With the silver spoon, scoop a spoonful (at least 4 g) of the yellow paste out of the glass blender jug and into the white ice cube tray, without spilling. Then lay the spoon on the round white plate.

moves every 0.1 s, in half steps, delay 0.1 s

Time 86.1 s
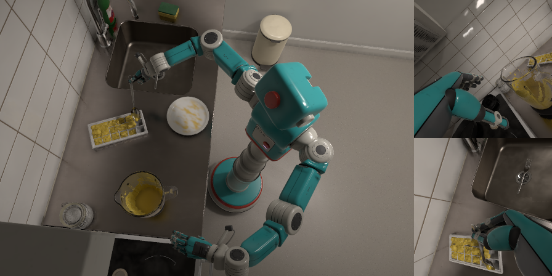C570 R435744396419530450493580560000t511527582i517532583m504533582r494528537l485528533e515707414 L495705250460586533588546488063t510508581i514431582m503430583r492430580l481431568e565702264

hold
hold
R503496497t506527483i495490495m498485490
R501496497
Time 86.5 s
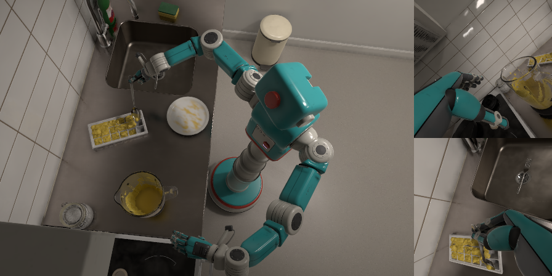C570 R435744396419530450493580560000t511527582i517532583m504533582r494528537l485528533e515707414 L495705250460586533588546488063t510508581i514431582m503430583r492430580l481431568e565702264

hold
hold
R509496497510500503500
R513494495521502505500
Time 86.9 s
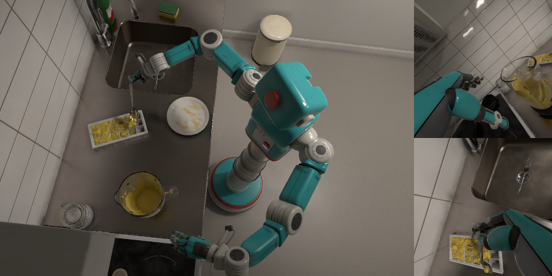C570 R434744396419530450493580560000t511527582i517533583m504533582r494528537l485528533e515707414 L495705250460586533588546488063t510508581i514431582m503430583r492430580l481431568e565702264

R513494495526502507500
R511492494527502509500
R508490486528500507500
R506486476528496507500i495488495m498486491
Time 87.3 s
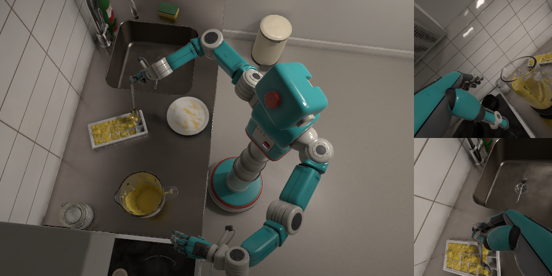C570 R436743395417535457490568573000t512527582i517533583m504533582r494528537l485528533e516707414 L495705250460586533588546488063t510508581i514431582m503430583r492430580l481431568e565702264

R506484470529496509500
R508484469529496509500
R507486467528494507500
R506488466527494505500
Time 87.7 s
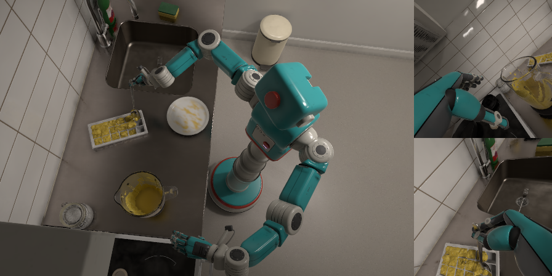C570 R437741390416539463485550585000t512527582i517533583m504532582r494528537l485528533e513705413 L495705250460586533588546488063t510508581i514431582m503430583r492430580l481431568e565702264

R508488465529494504500
R508486465530494506500t504526483i495488494
R508486465528496507500
R508488463527496505500
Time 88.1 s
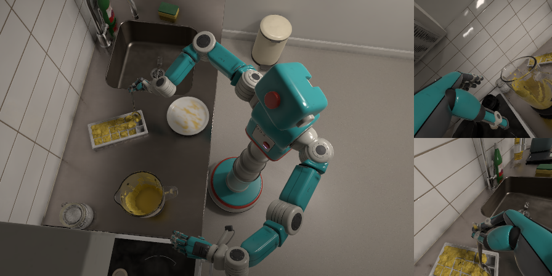C570 R438738381416544469479527594000t512527582i517533583m504532582r494528537l485528533e507703408 L495705250460586533588546488063t510508581i514431582m503430583r492430580l481431568e565702264

R507490461529496504500
R508492463529498504500
R509492462529500504500
R509494462529500504500t503525485i495486494m498488492
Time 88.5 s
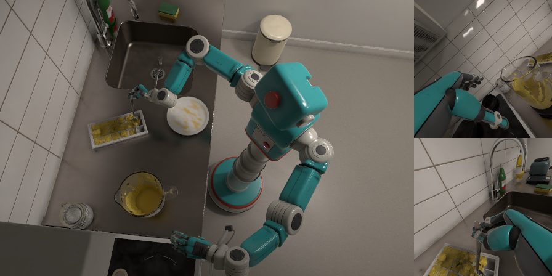C570 R438737373415547477477506597000t512528581i516534583m504532582r494528537l485528533e501701401 L495705250460586533588546488063t510508581i514431582m503430583r492430580l481431568e565702264

R508496469523500504500
R506494476516500503500
R504496488509500501500
Rt502526484i495488494
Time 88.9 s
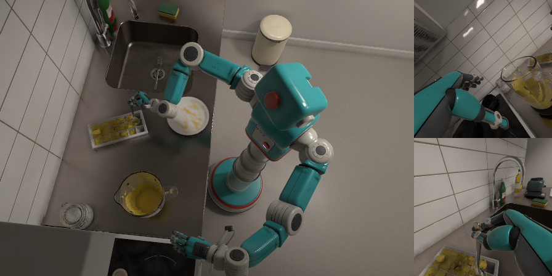C570 R439736367414549484477490597000t512527582i517533583m504532582r494528537l485528533e498700395 L495705250460586533588546488063t510508581i514431582m503430583r492430580l481431568e565702264

R504498500
hold
hold
hold
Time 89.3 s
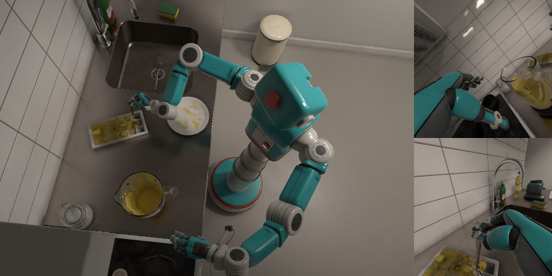C570 R439736367414549485477490597000t512527582i516534583m504532582r494528537l485528533e498700395 L495705250460586533588546488063t510508581i514431582m503430583r492430580l481431568e565702264

Rt501526484m498489493
hold
hold
hold
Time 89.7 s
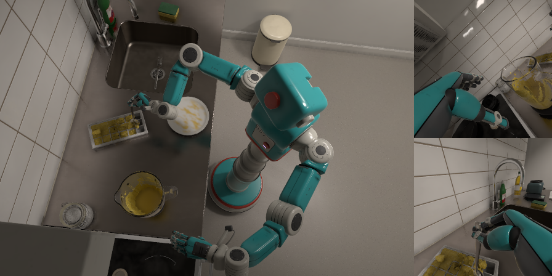C570 R439736367414549485477490597000t512527582i516533583m504532582r494528537l485528533e498700395 L495705250460586533588546488063t510508581i514431582m503430583r492430580l481431568e565702264

hold
R503498503
hold
hold
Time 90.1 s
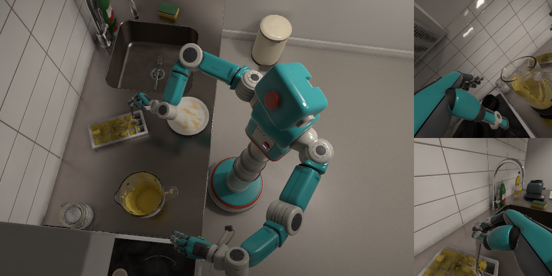C570 R439736367414549485477490597000t512527582i516533583m504532582r494528537l485528533e498700395 L495705250460586533588546488063t510508581i514431582m503430583r492430580l481431568e565702264

hold
hold
hold
Rt500526484m498490494
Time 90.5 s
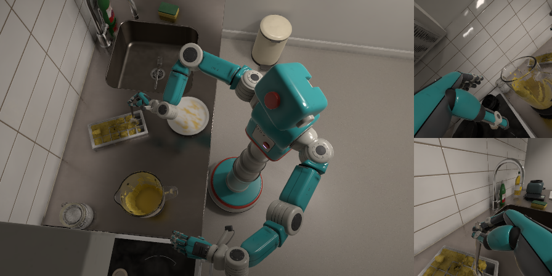C570 R439736367414549485477490597000t512527582i516533583m504532582r494528537l485528533e498700395 L495705250460586533588546488063t510508581i514431582m503430583r492430580l481431568e565702264

hold
hold
R504494511492500496500
R506490523483500494500
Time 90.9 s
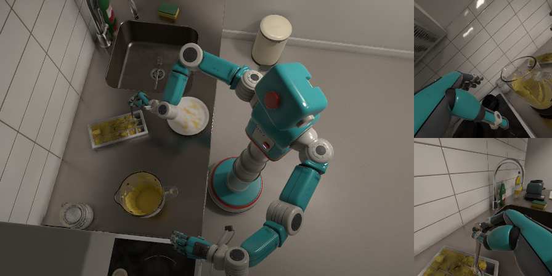C570 R439736367414549485477490597000t512527582i516533583m505532582r494528537l485528533e498700395 L495705250460586533588546488063t510508581i514431582m503430583r492430580l481431568e565702264

R506486534474498493500
R506486540469498492500
R506486540467498491500
R506486540469498490500
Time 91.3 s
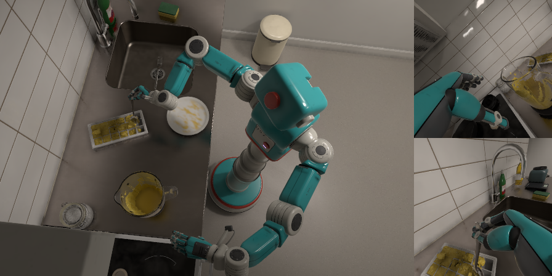C570 R440734375417550474476511596000t511527582i516533583m505532583r494528537l485528533e506702407 L495705250460586533588546488063t510508581i514431582m503430583r492430580l481431568e565702264

R513490540469498492500
R525496540469500492500
R544504537469502492500
R557514534472502493500
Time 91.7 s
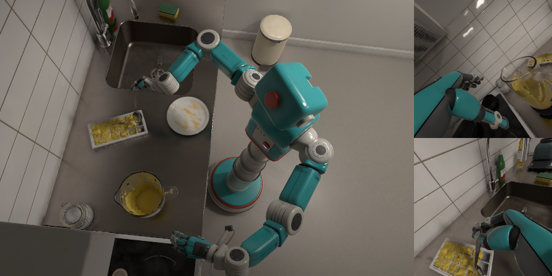C570 R443733383421548462477535591000t511527582i516533583m505532583r494528537l485528533e516706415 L495705250460586533588546488063t510508581i514431582m503430583r492430580l481431568e565702264

R566518533473502495500t499526484i496489495m498489493
R568520533473504495500
R568522533475504495500
R565526531474502493500t501525485i496491496m498487492
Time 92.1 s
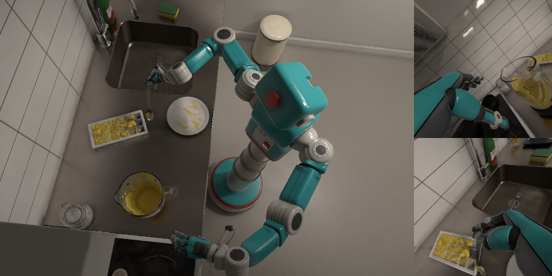C570 R456737390421542454481553582000t509528582i517532583m504534583r494528537l485528533e533711421 L495705250460586533588546488063t510508581i514431582m503430583r492430580l481431568e565702264

R559530532474502493500
R552536532474504493500m498484490
R543544529473504491500
R538548527473502491500
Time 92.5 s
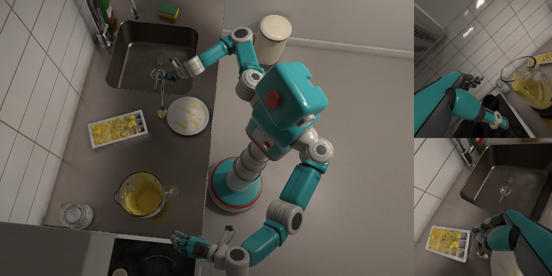C570 R467743396422537449485567572000t508528581i516532582m505535584r494528537l485528533e544712423 L495705250460586533588546488063t510508581i514431582m503430583r492430580l481431568e565702264

R533550526473502491500e520480503
R531554527474502488500e502466506
R531554525474502488500t505525485e491466505
R531552525475502490500
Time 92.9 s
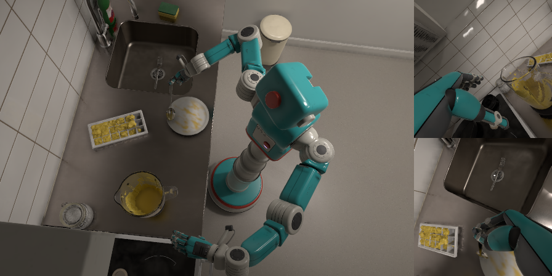C570 R475756402424532443493583556000t508528581i516531582m504535584r494528537l485528533e549707424 L495705250460586533588546488063t510508581i514431582m503430583r492430580l481431568e565702264

R525548523477502489500
R518540519479504491500
R510534515483504489500
R504532511484504485500m498483489
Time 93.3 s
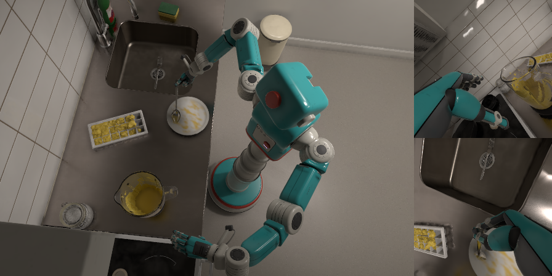C570 R479764406425528440499590543000t509528581i516532582m504535584r494528537l485528533e542700424 L495705251460586533588546488063t510508581i514431582m503430583r492430580l481431568e565702264

R501534504483504483500
R501534504481504484500
R502532506481504484500
R502532506483504483500
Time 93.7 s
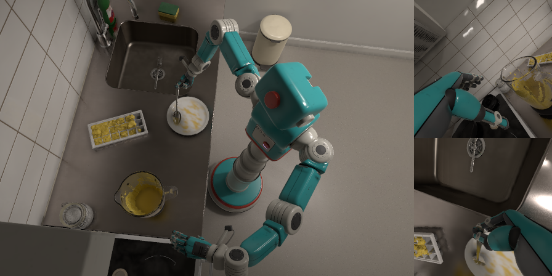C570 R479773408427528438513595529000t509528581i516532583m504534584r494528537l485528533e520697418 L495705250460586533588546488063t510508581i514431582m503430583r492430580l481431568e565702264

R502534506483504483500
R501534504483504483500
R501528504486504486500
R501522504490504489500t505525485i496490495
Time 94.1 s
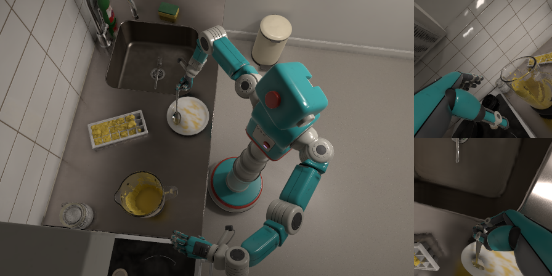C570 R479780409429529436524596517000t509528581i516533583m504534583r494528537l485528533e515702414 L495705250460586533588546488063t510508581i514431582m503430583r492430580l481431568e565702264

R503512501493502494500
hold
Ri496491496
R503500501500500500500
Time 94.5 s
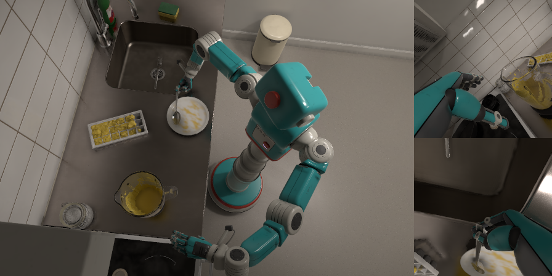C570 R478783409429530436529595512000t511528582i517532583m504533583r494528537l485528533e512706412 L495705250460586533588546488063t510508581i514431582m503430583r492430580l481431568e565702264

hold
Ri496489495
R504498499t502519490i497491496m499488492
Rt500507498i499497499m500496498
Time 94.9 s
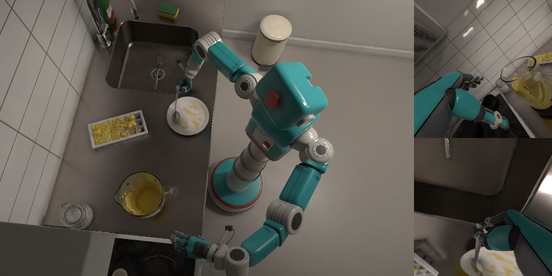C570 R478783409429530436530595512000t511528582i516533583m504533583r494528537l485528533e512706412 L495705250460586533588546488063t510508581i514431582m503430583r492430580l481431568e565702264

R501500497498500501500t500499500i500501500m500501500
R501500497t500498500i500504500m500504500
Rt500496500i501506500m500505500
Rt500492499i500509499m500509499r500499503l501499502
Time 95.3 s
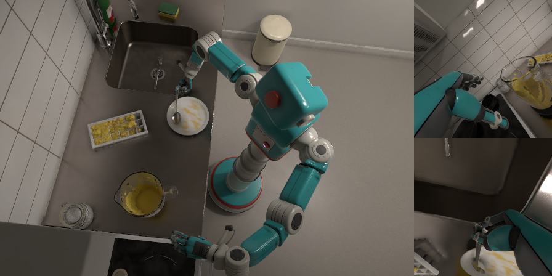C570 R478783409429529436529595511001t511525582i516536583m504536583r494528537l485528533e512706412 L495705250460586533588546488063t510508581i514431582m503430583r492430580l481431568e565702264

Rt499495500i499506500m500506500r500499502l500499503
Ri499503500r500499504
Rt499498500i500502500m500502500l500499503
Ri500501500
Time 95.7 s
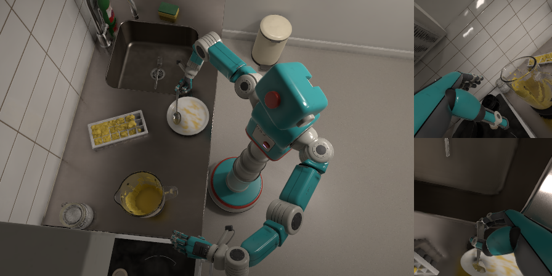C570 R478783409429529436529595511013t510520582i516543583m504543583r494527540l486526536e512706412 L495705250460586533588546488063t510508581i514431582m503430583r492430580l481431568e565702264

Rm500501500r500500503l501500503
Rr500499502l500500501
Rr500500501l500500501
hold
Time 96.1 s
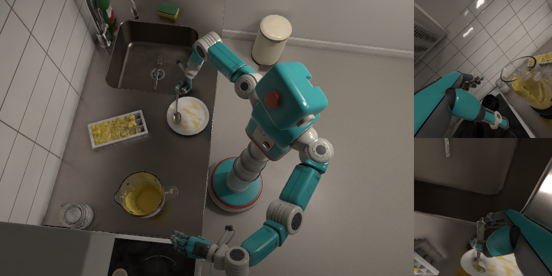C570 R478783409429529436529595511016t510518582i516544583m504544583r494526543l486526539e512706412 L495705250460586533588546488063t510508581i514431582m503430583r492430580l481431568e565702264

hold
R507500502503508501500
R510500503503516501500
R510498503503520501500
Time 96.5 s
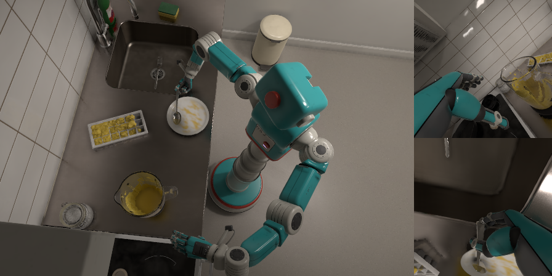C570 R478783409428530437529595511016t510518582i516544583m504544583r494527543l486526539e512706412 L495705250460586533588546488063t510508581i514431582m503430583r492430580l481431568e565702264

R510498503503520503500
R509498501503518503500
R507498502503516501500
R505498502501510502500
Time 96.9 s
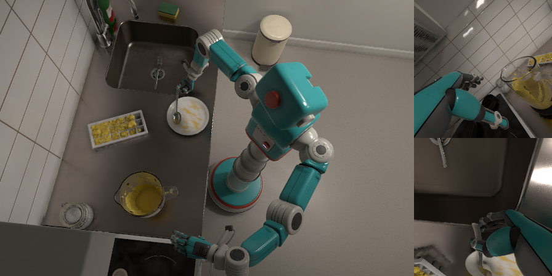C570 R480783410419530449529595509016t510518582i516544583m504544583r494527543l486526539e513704413 L495705250460586533588546488063t510508581i514431582m503430583r492430580l481431568e565702264

R504498500501504502500
hold
hold
R504500499t500504501i500495500m500494500
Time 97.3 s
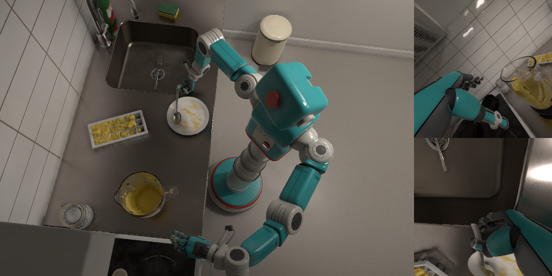C570 R480783410417529453529595508016t510518582i516544583m504544583r494527543l486526539e514704413 L495705250460586533588546488063t510508581i514431582m503430583r492430580l481431568e565702264

R504502499
Rt500505500i500494500m500494500
Rt500507500i500494500m500494500
Rt500506500i500494500m500494500
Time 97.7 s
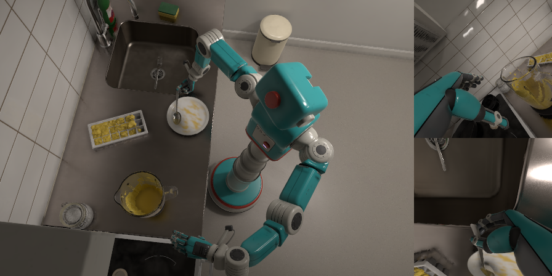C570 R480783410417529453529595508007t510522583i516539583m504539583r494527543l486526539e513704413 L495705250460586533588546488063t510508581i514431582m503430583r492430580l481431568e565702264

Rt500506500i500495499m500495499
Rt501508497i499496498m499496497
Rt502518491i498493496m499492495r500500499l500500499
Rt504526484i496489494m499488492r500500498l501500498
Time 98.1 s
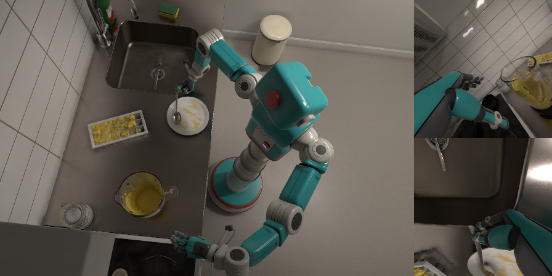C570 R480783410417529453529595508000t509526583i516534583m504535583r494527543l486526539e513704413 L495705250460586533588546488063t510508581i514431582m503430583r492430580l481431568e565702264

Ri496488494
R503500501i495488494m499487492r500500498l501500498
Ri494488494r500500498
Rl500500498
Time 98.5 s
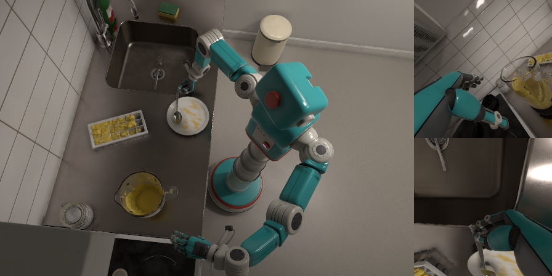C570 R480783410417529453529595508000t509528582i517534582m504535583r494527541l487526537e513704413 L495705250460586533588546488063t510508581i514431582m503430583r492430580l481431568e565702264

hold
R504496499502500499500t505524486i496487493m499486491r500500498
R503488497508500504500
R502478495515500507500e509476507 Le496498501
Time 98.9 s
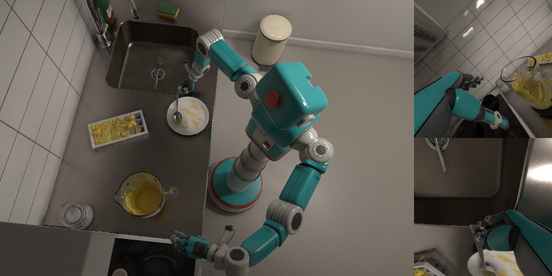C570 R480783410417530453529595509000t509528581i516534583m504535583r494527539l486526535e513704413 L495705250460586533588546488063t510508581i514431582m503430583r492430580l481431568e565702264

R502470495521498511500e511472507
R504464492525496514500
R502460489525496514500
R500458487524494512500
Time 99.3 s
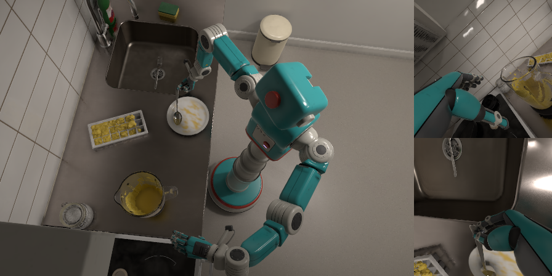C570 R480776409415530457520595525000t509528582i516534582m504535583r494527538l486526535e517696416 L495705250460586533588546488063t510508581i514431582m503430583r492430580l481431568e565702264

R498456488523492511500
R497454486523492511500
R497454486522494509500
R497456486520494508500
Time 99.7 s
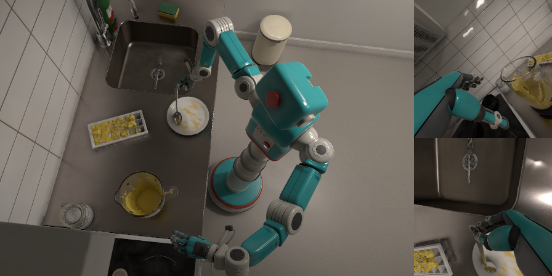C570 R479767406415531458512590542000t509528581i515534582m505535583r494527538l486526535e520688416 L495705250460586533588546488063t510508581i514431582m503430583r492430580l481431568e565702264

R500464487517494506500
R501474491513496506500
R500486496506498504500
hold
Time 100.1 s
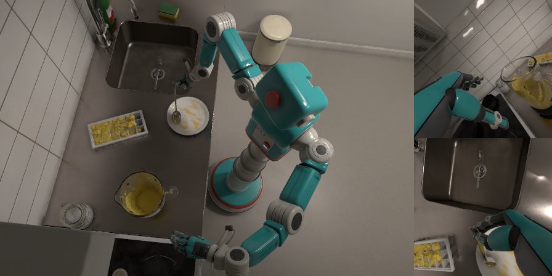C570 R478761404415532459507585552000t508528581i515533582m505535583r494527538l486526535e520684414 L495705250460586533588546488063t510508581i514431582m503430583r492430580l481431568e565702264

Rt507524486i497489494m498485490r499501499l500501499
R504500500
R505502502
R507512506493502498500
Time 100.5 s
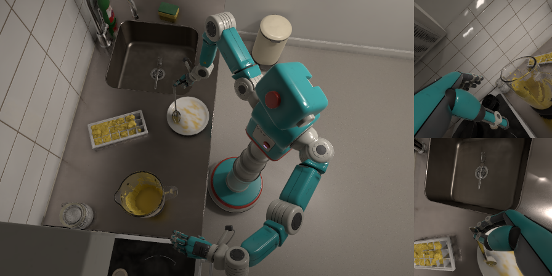C570 R478761404415532459506585552000t508528581i516533582m504535583r493527537l486527534e520684415 L495705250460586533588546488063t510508581i514431582m503430583r492430580l481431568e565702264

R506524511486504497500
R507536514481504494500
R510542515478506493500
R510546515478508491500
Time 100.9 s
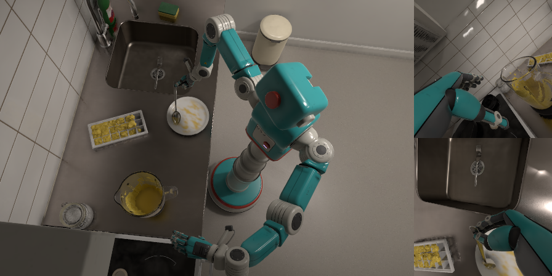C570 R478765405414530458509589544000t509528582i516533582m504535583r493528537l486527534e520688416 L495705250460586533588546488063t510508581i514431582m503430583r492430580l481431568e565702264

R510546515477506489500
R507542512477504489500
R504536511478504487500
R503534509476504488500
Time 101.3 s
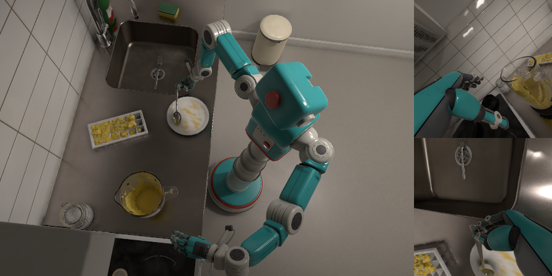C570 R480775408415529456518594528000t509528582i516534582m504535583r493528537l486527534e518696416 L495705250460586533588546488063t510508581i514431582m503430583r492430580l481431568e565702264

R503532508476504488500
R504528505481504488500
R504520505486502490500t505519491i497490496m499489493
R503510503492502496500t502507498i499497499m500496498
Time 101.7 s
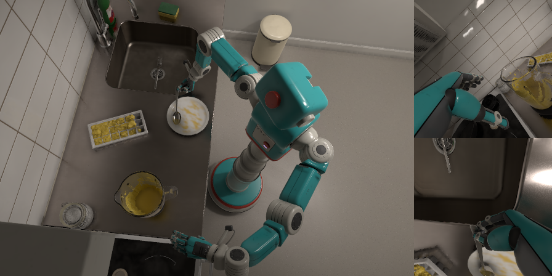C570 R480783410416529453528596510000t510528582i516534582m504535583r493528537l486527534e513704413 L495705250460586533588546488063t510508581i514431582m503430583r492430580l481431568e565702264

Rt500499500i501501500m500501500
Rt500497500i501503500m500503500
Rm500504500
Ri500502500
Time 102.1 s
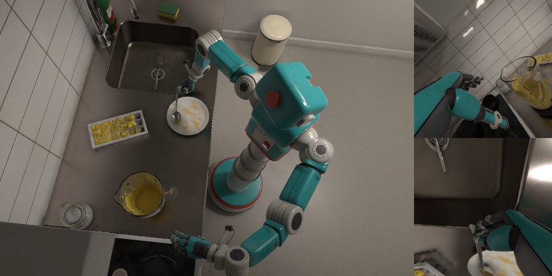C570 R480784410416529453529595508002t510525582i516537583m504537583r493528537l486527534e513705413 L495705250460586533588546488063t510508581i514431582m503430583r492430580l481431568e565702264

Rt500499500r500500501l500500501
Rt500499500i500501500r500498502l500500502
Rt500496500i500504500m500503500r500499504
Rl500499503
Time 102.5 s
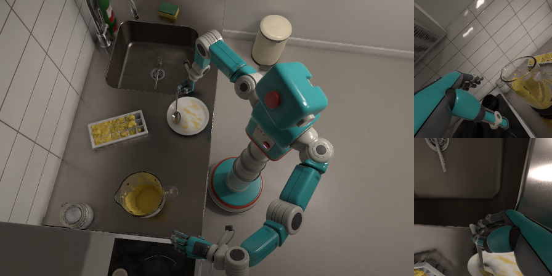C570 R480784410416529453529595508006t509523582i516539583m504539583r493526539l486527535e513705413 L495705250460586533588546488063t510508581i514431582m503430583r492430580l481431568e565702264

Rr500500502
Rr500500501l500499503
Rt500498500i500502500m500502500r500500501l501500501
Rr500500501l501500501
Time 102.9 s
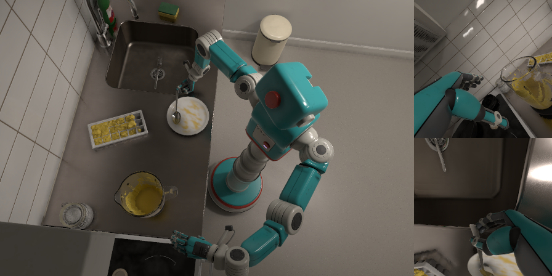C570 R480784410416529453529595508012t509520582i516542583m504542583r493526542l485525539e513705413 L495705250460586533588546488063t510508581i514431582m503430583r492430580l481431568e565702264

Rr500500501
Rr500500501
hold
hold
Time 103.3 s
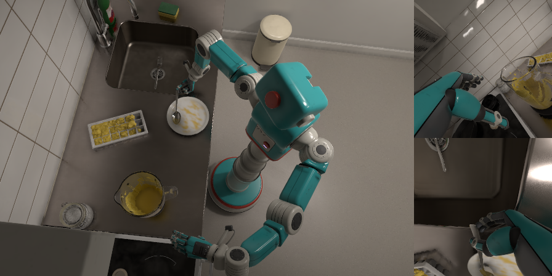C570 R480784410416529453529595508015t509518582i516544583m504544583r493526543l486525539e513705413 L495705250460586533588546488063t510508581i514431582m503430583r492430580l481431568e565702264

R504500499500504500500
R503500497500508500500
R501498497500508500500
R502498499
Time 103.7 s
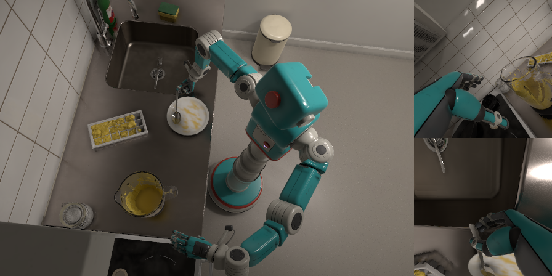C570 R480784410415529456529595508015t509518582i516544583m504544583r493526543l486525539e513705413 L495705250460586533588546488063t510508581i514431582m503430583r492430580l481431568e565702264

hold
hold
Rt501505500i500495500m500494500
hold
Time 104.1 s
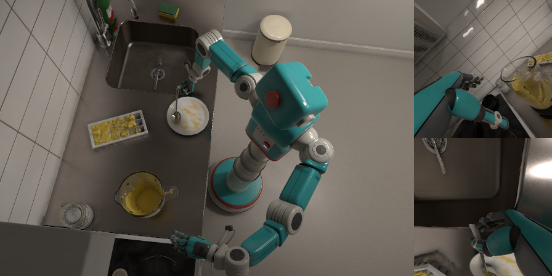C570 R480784410414529457529595507015t509518582i516544583m504544583r493526543l486525539e513704413 L495705250460586533588546488063t510508581i514431582m503430583r492430580l481431568e565702264

Rt500505500i500494500m500494500
Rt500505500i500494500m500494500
Rt500504500i500494500m500494500
Rt500505500i500495499
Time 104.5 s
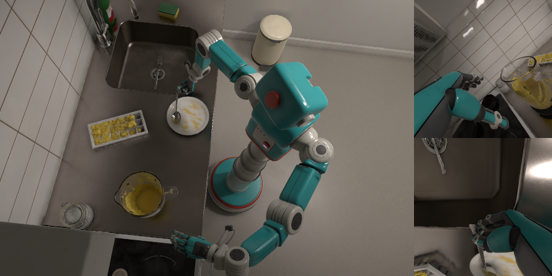C570 R480784410415529457529595507003t510524582i516537583m505536583r493526543l486525539e513704413 L495705250460586533588546488063t510508581i514431582m503430583r492430580l481431568e565702264

Rt501506498i499496498m499496498
Rt502516493i498493497m499493495r500501499l500500499
Rt503525486i497489495m498489492r500500498l500500498
Rt504525485i496488494m498488492
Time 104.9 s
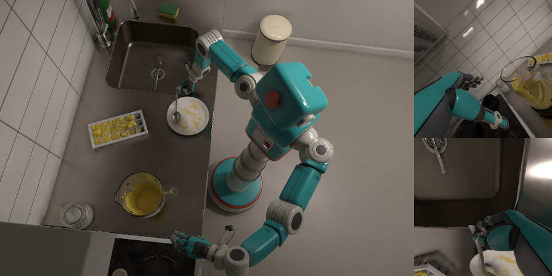C570 R480784410415529457529595507000t510526582i516534583m505534583r493527543l486526539e513704413 L495705250460586533588546488063t510508581i514431582m503430583r492430580l481431568e565702264

Rt504525485i497486493m497486491r500500498l501500498
Rt504524486r500500498
Rl501500498
Ri496488494r500500498
